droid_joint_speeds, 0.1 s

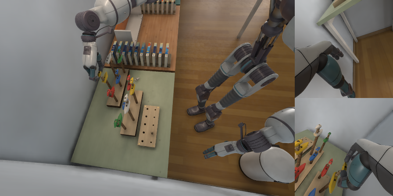R joints 75 41 -58 87 89 -60 -31, 784 -118 1025, 6 13 -99, 43 89 14, 19, tips 24 31 133, 25 85 136, 9 55 79. L joints -32 13 18 121 30 -41 -13, 249 382 652, 0 0 -100, -100 0 0, 119, tips 21 14 152, 30 -130 154, 6 -130 154. Torso joints 530. Base. Camera 622 402 1627, -6 -46 -89, -96 28 -8

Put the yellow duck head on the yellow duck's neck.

[-0.01, -0.04, 0.01, -0.09, 0.08, -0.03, -0.17, 0.97, 0.000, 0.000, 0.000, 0.000, 0.000, 0.000, 0.000, 0.000, 0.000, 0.01, 0.00, 0.00, 0.00, 0.00, -0.01, 0.00, 0.00, 0.000, 0.000, 0.000, 0.000, 0.000, 0.000, 0.000, 0.000, 0.000, 0.000, 0.000, 0.000, 0.00]
